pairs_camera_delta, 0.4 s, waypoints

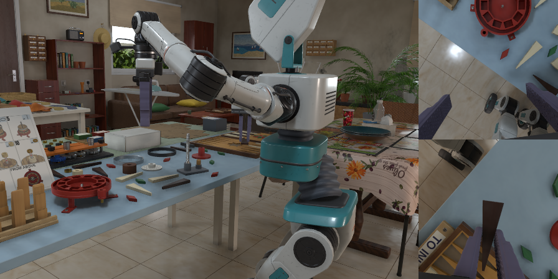R 161 -2 1721, -3 98 19, -100 -4 5, 21. L -178 -60 1067, -3 98 20, -11 -20 97, 128. Base. Camera 427, 3 -98 -20

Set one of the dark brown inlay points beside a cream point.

R: position x=+39 y=-6 z=+79 rotation rx=+1.1 ry=-28.7 rz=-5.9 grip=-10 | L: position x=+0 y=+0 z=+0
